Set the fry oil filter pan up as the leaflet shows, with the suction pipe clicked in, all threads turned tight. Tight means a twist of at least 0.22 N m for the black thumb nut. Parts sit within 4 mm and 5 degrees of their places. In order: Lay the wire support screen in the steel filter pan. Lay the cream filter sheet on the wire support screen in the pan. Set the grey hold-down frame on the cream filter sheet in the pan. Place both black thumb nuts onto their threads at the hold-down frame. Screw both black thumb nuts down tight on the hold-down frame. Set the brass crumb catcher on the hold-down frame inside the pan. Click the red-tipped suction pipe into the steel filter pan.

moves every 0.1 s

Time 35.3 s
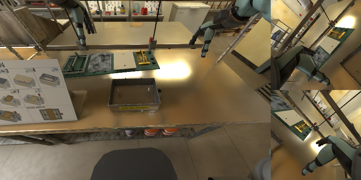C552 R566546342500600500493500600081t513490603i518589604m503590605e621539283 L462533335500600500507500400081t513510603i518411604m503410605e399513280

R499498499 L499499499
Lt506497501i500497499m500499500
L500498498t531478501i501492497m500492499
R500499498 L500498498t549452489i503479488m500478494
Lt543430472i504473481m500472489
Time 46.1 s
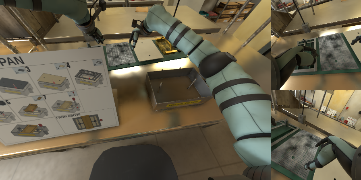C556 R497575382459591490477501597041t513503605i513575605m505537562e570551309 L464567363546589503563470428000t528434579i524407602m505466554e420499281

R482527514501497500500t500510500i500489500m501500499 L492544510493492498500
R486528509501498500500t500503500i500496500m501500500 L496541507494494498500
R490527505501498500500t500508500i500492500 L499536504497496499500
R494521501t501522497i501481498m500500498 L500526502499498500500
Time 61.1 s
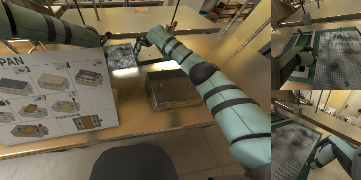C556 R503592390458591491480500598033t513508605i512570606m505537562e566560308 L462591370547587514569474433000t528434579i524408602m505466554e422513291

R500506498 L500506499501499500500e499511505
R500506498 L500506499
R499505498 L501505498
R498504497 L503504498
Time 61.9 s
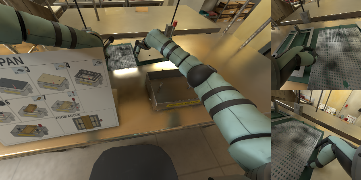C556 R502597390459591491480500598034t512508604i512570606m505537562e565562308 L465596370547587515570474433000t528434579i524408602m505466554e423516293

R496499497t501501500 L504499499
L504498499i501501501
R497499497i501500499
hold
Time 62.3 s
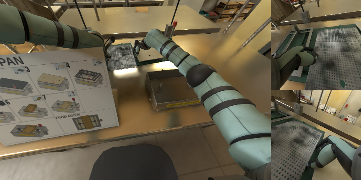C556 R501597390459591491480500598033t511508604i512570605m505537562e564562308 L466596370546587515571474434000t528434579i522404601m505466554e424516293

Rt503501500i502500499 Li503505502
Ri502501500
Ri502500500
R498497498501500500500t504501501i502499501 L502497499i504506502
R498495498i502499501 L502495499
R498491497 L502490498i504507502
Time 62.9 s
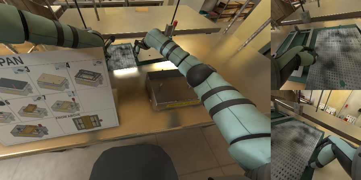C556 R501597390459591492480500598033t511508605i513571605m505537562e564562308 L465595370546587515571474434000t528434579i523405601m505466554e424516293

R498486496i502500501 L503486498i504507503
R498480496t505501500 L503481498i504508503
R498475496 L503476498
R498472497 L503473498i505509503
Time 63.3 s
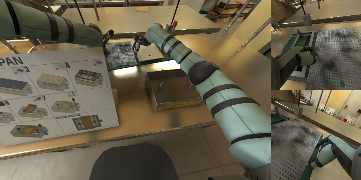C556 R501590390459591492481500598033t512509605i513571606m505537562e565559308 L465588370546587516571474435000t528434579i523406601m505466554e423512291

R498471497t505500500 L504471498
R501471497i501499500 L507471498
R505473496500499501500 L512473497501501500500i505507502
R512477496500497501500 L520477496500500500500
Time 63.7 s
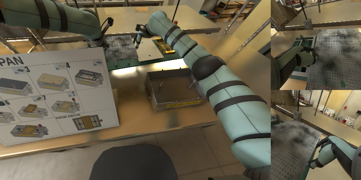C556 R503580390459591492480500598033t512508605i513571606m505537562e567554309 L467578370546587516571474435000t528434579i524406602m505466554e424508288

R520481496500497500500t506500500i501499500e510490500 L528482495500499500500i505508502
R527485496500497500500 L535486494501498500500
R531488496500496501500 L540488492501498500500i504509502e532494504
R533490496500495501500t506500499i502499499 L542489492500498500500e534496503
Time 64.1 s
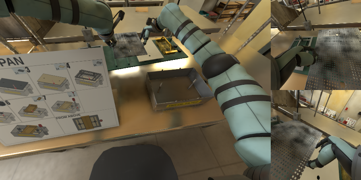C556 R515573389459591490475500597033t512508605i512571606m505537562e575552308 L480572368545587518575474439000t528434579i525407601m505466554e434504289

R533489496500495500500 L542489492501498500500i504509502
R532490496500496500500 L542490492501498500500
R531489496500496500500t506500500i502499500 L541490493501498500500i503509503
R528490495500496500500i502498500 L537491493501499499500
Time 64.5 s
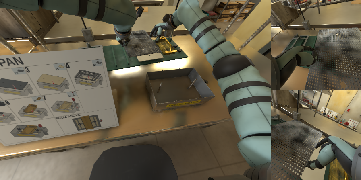C556 R530570389460591487469500595033t512508604i513570604m505537562e582551306 L497569366543588521578475443000t528434579i525408601m505466554e448503289

R523491496500497500500t506501501 L531491494501499499500
R514493496500497500500t506501501i502498501 L523493495i503508503
R507494496t506501501 L515495496500501500500
R501496497i501499501 L508497497
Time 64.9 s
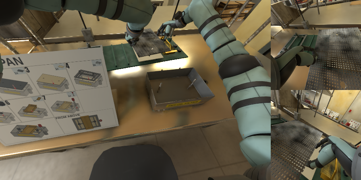C556 R539568388460591486466500594033t513508604i513569605m505537562e586550305 L506567364543588522580474446000t528434579i524407602m505466554e455504289

Ri502501501
Li504509502
hold
Ri501500500
B498495505
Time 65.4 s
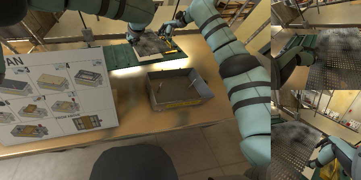C556 R540568388461591486466500594033t513508605i513571606m505537562e586550305 L507567364543588522580474446000t528434579i524408602m505466554e456504289

Rt506501500 Li504509503 B496486514
B493476523
B491467532
B489459540
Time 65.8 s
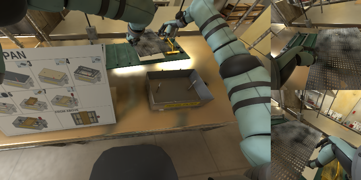C556 R540568388461591486466500594033t513508604i513571605m505537562e587550305 L507567364543587522580474446000t528434579i524407602m505466554e457504289

B487452546
Li505510503 B486446552
B485441557
B484437561
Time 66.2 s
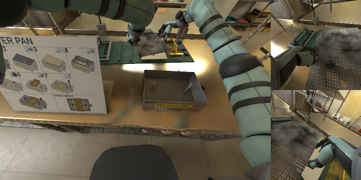C556 R540568389461591486466500594033t513508604i512571605m505537562e586550305 L507567364543588522580474446000t528434579i524407602m505466554e457504289

Ri502500500 B484436561
B484436561
B484439560
B485441557
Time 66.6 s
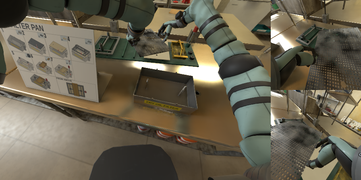C556 R540568389461591486466500594033t513508604i513571605m505537562e585550306 L507567364543588522580474446000t528434579i524407602m505466554e455504290

Li504510502 B486446552
B487453546
B489460539
L500497499 B491468531
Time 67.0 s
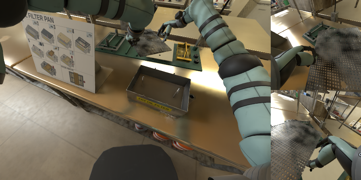C556 R539568389461591486466500594033t513508604i513571605m505537562e585550306 L506567364543588522580474446000t528434579i524409602m505466554e455504290

Li504510503 B494477522
Li504509503 B496487512
B498495505
B495495507
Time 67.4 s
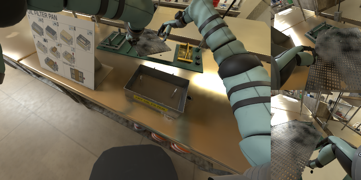C556 R539568389461591486466500594033t513508604i513571605m505537562e584550306 L506567364543588522580474446000t528434579i524408602m505466554e454504289

B487490515
B479483523
Ri502499500 B473476531
B467471538
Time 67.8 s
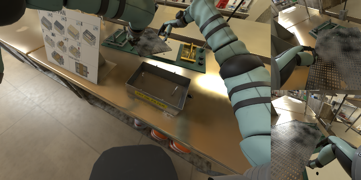C556 R540568388461591486466500594033t513508604i513571605m505537562e587550304 L507567363543588522580474446000t528434579i524408602m505466554e457503288

B462466545
B458462550
B455458554
Ri501500501 B453456557
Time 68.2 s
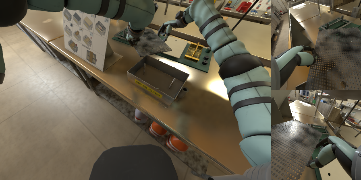C556 R540568388461591486466500594033t513508604i513570605m505537562e587550305 L507567364543588522580474446000t528434579i524408602m505466554e457504289

B452455558
B452455557
B453457556
Li503509502 B455459554
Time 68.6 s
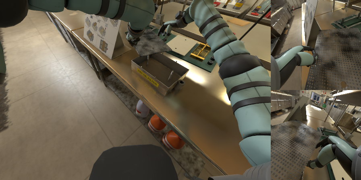C556 R540568389461591486466500594033t513508604i512571606m505537562e586550306 L507566364543588522580474446000t528434579i524408602m505466554e456504290

B458462549
B463466544
B469472537
Li504509503 B475478530
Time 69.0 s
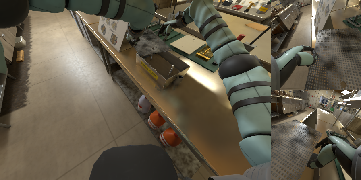C556 R540568389461591486466500594033t513508604i512571606m505537562e585550307 L507566365543588522580474446000t528434579i524408602m505466554e455504290

Ri502500500 Li504508503 B481483522
Li504509503 B488490513
hold
Ri502499499
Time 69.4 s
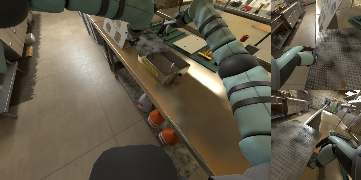C556 R539568389461591486466500594033t513508604i512571606m505537562e584550306 L506567365543588522580474446000t528434579i524407602m505466554e455504290

hold
Rt506500501
hold
Ri502499500
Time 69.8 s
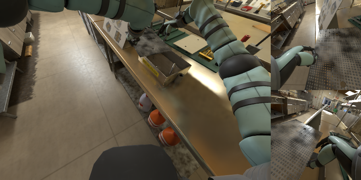C556 R540568388461591486466500594033t512508605i513570605m505537562e586550305 L507567364543588522580474446000t528434579i524407602m505466554e456504289

Ri502500501
hold
hold
Rt507500499
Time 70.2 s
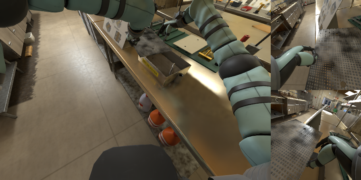C556 R540568389461591486466500594034t512508605i513571605m505537562e586550305 L507567364543588522580474446000t528434579i524407602m505466554e456504289

hold
Rt507501499 Le494511507
Le489517511
Le488519511
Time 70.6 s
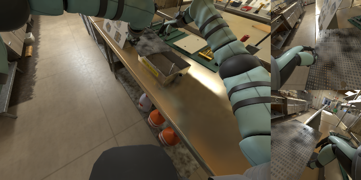C556 R540568389461591486466500594033t513508604i513570605m505537562e586550305 L507566364543588522580474446000t528434579i524408602m505466554e453506291

R498498496500499500500 L505498497501501499500e495516509
R504498494500498500500 L512498493501500499500e506510505
R513498490500496501500 L523499487500498500500
R523498486500494501500 L535498482500496500500
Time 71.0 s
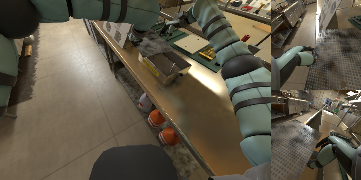C556 R544568387461591484463500593033t513508604i513571605m505537562e589550304 L512567362542587523582474449000t528434579i524408602m505466554e455509292

R531499484500492500500t506500501 L544499478501495500500i504510502
R534499484500491500500i501499500 L546500477501494500500
R526499486500493501500 L531500484
R510498492 Li504510502
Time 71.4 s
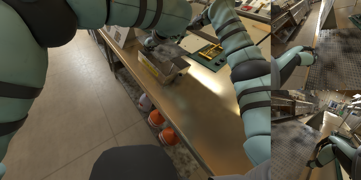C556 R558569382462591480453500588033t514508605i513570605m505537562e595552301 L527568354540588527586475457000t528434579i524410602m505466554e469511289

Rt505501500 Li504507502
R495497497500499499500t503501500i501500501
R496497497 Li503505502
L503497498501501500500i503505502
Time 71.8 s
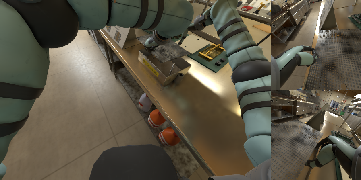C556 R559569381463591480452500588033t515508605i512571606m505537562e596552301 L528568354540587527586474456000t528434579i525411603m505466554e470511289

Rt502500500i502500500
Li502505501
R496497497500501501500t502500500 L499498498500503500500
R496497496500503501500t502500500 L498498497500507500500i502505501
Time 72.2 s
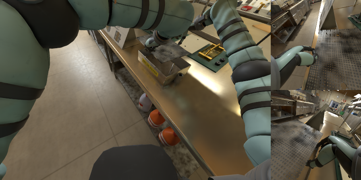C556 R559569381463591480453500588033t514508605i512571606m505537562e596552301 L528568354540588527586474456000t528434579i525410602m505466554e470511289

R498497496500504500500i502499500 L499498496500509500500
Rt502500500 L501497495500508500500
R499497496 L502498495500508501500
R499497496501499501500 L502498495500508501500i502504502
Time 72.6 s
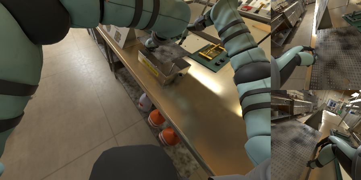C556 R559569381462591481457500590033t512508605i513570605m505537562e598553300 L528568352542588523582474448000t528434579i524409602m505466554e467510290

R499498496 L502498495500509500500
R499498496500499500500 L502498496500509500500i503504501
L502498495500508500500
R498498496500499500500t504500500 L502498495500508500500
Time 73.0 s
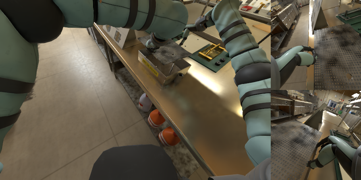C556 R560570380462591481456500590033t511508605i513571605m505537562e598553299 L529568351544588517575475439000t528434579i523408602m505466554e464509290

R500500496500498500500 L503500495500508500500
R502502496500497500500 L506502494500508500500i505505502
R503505496500496500500t505501500 L508505493500506500500
R503508496501496500500 L510508492500505500500i506505502
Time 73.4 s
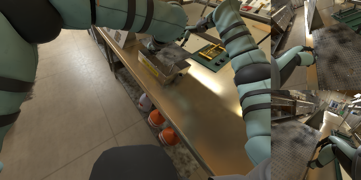C556 R563572380463590479452500588033t511508604i513571605m505537562e599554299 L531570348545589513570474433000t528434579i523408602m505466554e463510291

R502510496501497500500 L509510493500504500500
R501511496500498500500t506500500 L506511495
R498510496 L504510497i507504501
R497506497500499500500 L502507498
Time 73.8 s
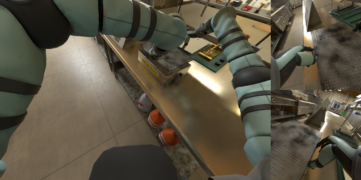C556 R564578379463591479450500587033t511508604i513571605m505537562e599556299 L533576347545589511569474432000t528434579i523408602m505466554e465513292

R496502497t507500500i502499500 L501503498
hold
Li507504500
hold
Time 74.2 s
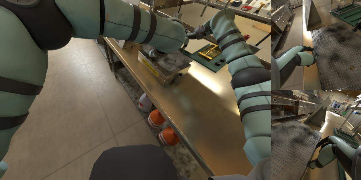C556 R564579379464591478449500586033t512508604i513570605m505537562e599557299 L533578346545589511569474432000t528434579i524407602m505466554e465514292

hold
R496499498 L501499499i507505501
R496501498t506500500 L501501499
R496502497 L501502499i506506502
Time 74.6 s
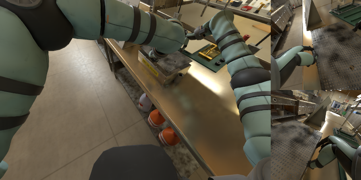C556 R564580380464591478449500586033t513508604i513570605m505537562e599557299 L533579346545589511569474432000t528434579i524407601m505466554e465514292

R496502497t507498500i502502500 L501502499
R497501498t507495500i502505500 L501501499
R497500498i502505500 L500500499
R498499498t506495500i501505500 L498499498
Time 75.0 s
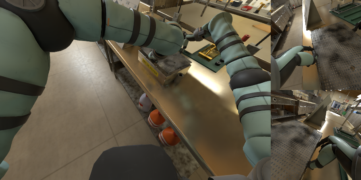C556 R565582380463591478449500586037t514505604i513573605m505537562e598558298 L533580346545589511569474432000t528434579i525408602m505466554e465515292

R499498499t506496500i502505500 L497498497
R500498500t505496500i501504500 L497498497
R501498500i501503500 L496498497i504503501
R501497499t503498500i500502500 L497498497
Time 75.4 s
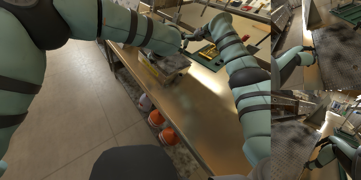C556 R566582381463590478449500586043t517502604i514577605m505537562e598558299 L532580345545589511568474431000t528434579i529411603m505466554e464514293

R501497499t501500500i499500500 L498497497i502500500
Ri498498500 L498497498i501500500
Rt500501501 Li499500500
Rt497502500 Li497498500
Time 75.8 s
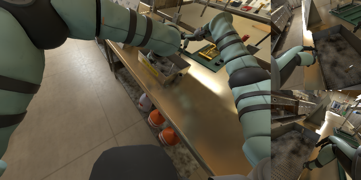C556 R566582381463591478449500586042t517502604i513576605m505537562e597557300 L532580345545589511567474431000t528434579i530411603m505466554e463514293

Rt496502500i500499500 Li496497499
Li495497499
Rt498501500
L498498498
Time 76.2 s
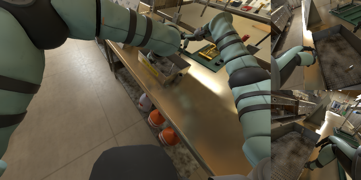C556 R566582381463591478449500586040t513504604i513575605m505537562e597557300 L532580345545589511567474431000t528434579i524408602m505466554e463514293

hold
hold
hold
R499494498 L498494499
R499488498 L498489499
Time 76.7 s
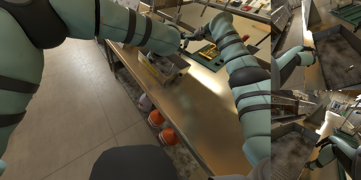C556 R566581381463591478449500586040t513504605i513575605m505537562e597557300 L531579345545589511567474431000t528434579i524408602m505466554e463513293

R499481498 L499482498
R499476498 L499476498
R497474498 L499474498
R495476500500502500500t500502500i500497500 L499476499
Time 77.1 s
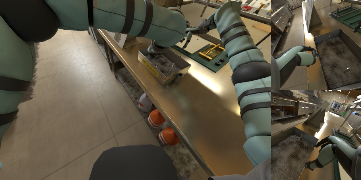C556 R566572381463591478449500586039t513504605i513575605m505537562e596552301 L531570345545589511567474431000t528434579i524408602m505466554e462509291

R489482505500506500500t500501500i500498500 L499481499
R482490509500510500500i500498500m500500499 L499488499
R476497512501513500500t500503500i500498500m500500501 L499493499
R473501515501515500500t500501500m500499500
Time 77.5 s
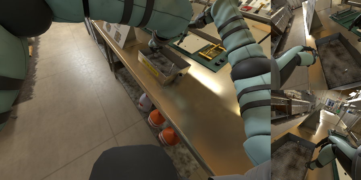C556 R559568386461591484462500592037t513505605i513572605m505537562e594550302 L531565345545589511567474431000t528434579i524408602m505466554e462507290

R472502516500515500500t500501500m500500501
R471502515501516500500i500498500
R472502515501516500500t500501500m500500499
R474502514501514500500m500500499
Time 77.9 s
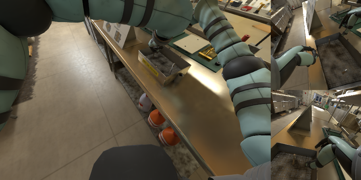C556 R547569394458590493485500599034t513506605i513570605m505537562e588550305 L531565345545589511567474431000t528434579i524408602m505466554e462507290

R480501510501510500500t500502500i500501500m499500500
R487501505501507500500t500501500i500501500m500500501
R493499501
R497498499500501500500
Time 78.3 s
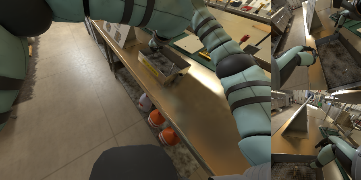C556 R541570397457590499496500600033t513508605i513571605m505536563e583550306 L531565345545589511567474431000t528434579i524408602m505466554e462507290

hold
R499498498
L498499499
L489501505499499500500
L469505520496497500500e487502504
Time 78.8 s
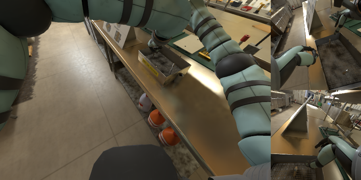C556 R541570398457590498496500600033t513508605i513571605m505536563e583550307 L530565346545589511568474431000t528434579i524408602m505466554e461508291

L442508537494495499500e478498504
L420507548495492498500e470497503
L409503549497491496500e468497502
L415499540499491496500e472498500
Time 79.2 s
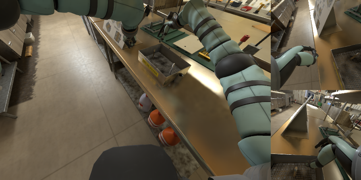C556 R541571398457590498496500600033t513508605i513571605m505536563e583550306 L498569366547588509573466441000t528434579i524408602m505466554e448505291

L438496525501493497500e480500500
L470496510e491502501
L492497501e500503502
L500498499
